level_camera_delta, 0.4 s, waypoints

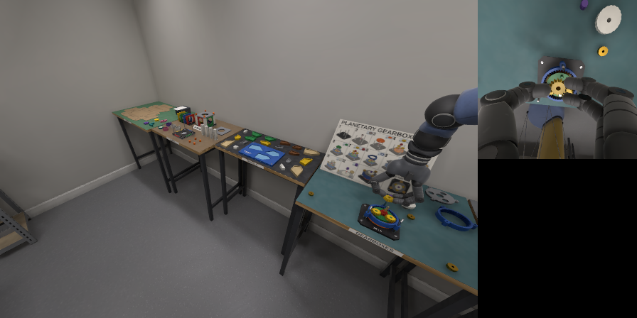R 588 505 473, -1 100 0, 81 1 -58, 20, tips 0 -23 159, 15 20 160, -15 20 160. Base. Camera 615, 0 56 83, 100 1 0

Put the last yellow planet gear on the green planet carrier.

R508533494500503499485t500503499i500497499m500498499 B500500500
